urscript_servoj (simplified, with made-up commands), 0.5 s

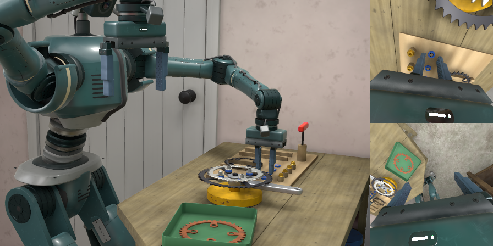R joints 146 57 -127 83 -64 106 -137, 436 -400 1206, 0 1 -100, -39 -92 0, 110. L joints 85 43 -97 89 87 -80 -44, 508 226 894, 0 0 -100, -100 0 0, 29. Torso joints 405. Base. Camera 945 -1261 1339, -42 89 -20, 90 43 1
right: servoj([2.5494, 0.9993, -2.2197, 1.4486, -1.1128, 1.8479, -2.3981])
right: rq_move(0)
left: servoj([1.4854, 0.7482, -1.6941, 1.5464, 1.5108, -1.3877, -0.7631])
left: rq_move(188)
set_torso([0.405])
set_base([0.000, 0.000, 0.0000])

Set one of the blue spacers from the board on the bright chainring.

left: servoj([1.4612, 0.7393, -1.6997, 1.5363, 1.4944, -1.3654, -0.7606])
left: rq_move(195)
set_base([0.000, 0.000, -0.0001])
